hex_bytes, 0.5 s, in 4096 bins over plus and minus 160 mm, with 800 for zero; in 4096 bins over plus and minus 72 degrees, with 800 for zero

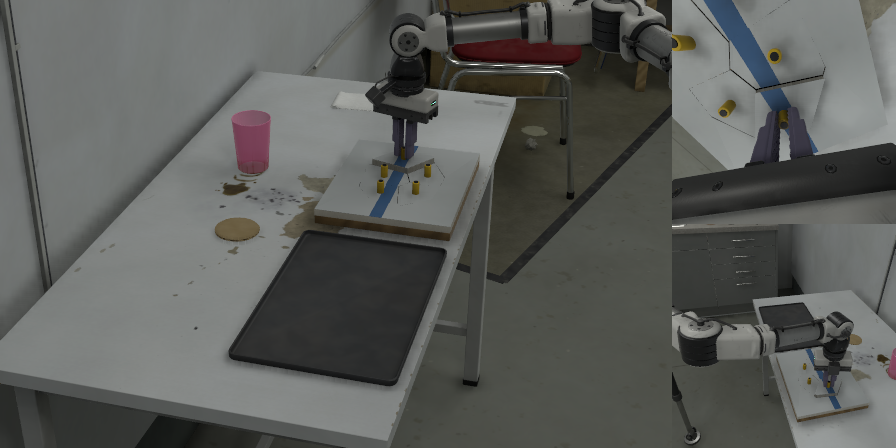R 124 891 1894, 0 100 0, -85 0 52, 12. Base. Camera 1701, 0 48 87, 100 0 0

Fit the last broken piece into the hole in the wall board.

8037FE872800800800FFF800800800
